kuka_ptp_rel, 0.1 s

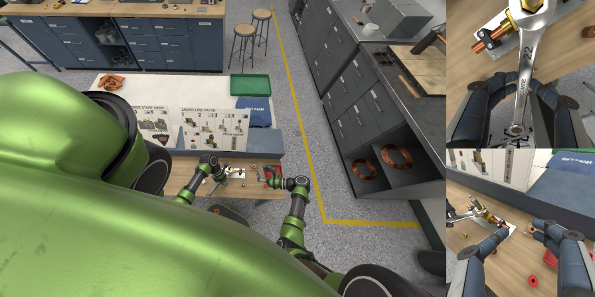R joints 2 -2 77 60 -100 2, 451 -40 945, 39 72 -57, 88 -48 0, 37, tips 0 -28 145, 12 26 146, -12 27 146. L joints 4 -21 97 38 -88 72, 292 166 870, -2 1 -100, -16 -99 0, 17, tips 0 22 146, 12 -12 145, -12 -12 145. Torso joints 832. Base. Head 29 63. Camera 87 26 1818, 40 22 -89, 48 -88 0

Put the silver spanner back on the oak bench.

R: PTP_REL {A1 0.12, A2 0.02, A3 -0.06, A4 -0.01, A5 -0.09, A6 -0.09}
R: GRIP(37.5)
L: PTP_REL {A1 -1.87, A2 -0.38, A3 0.43, A4 -0.31, A5 1.68, A6 1.92}
L: GRIP(1.8)
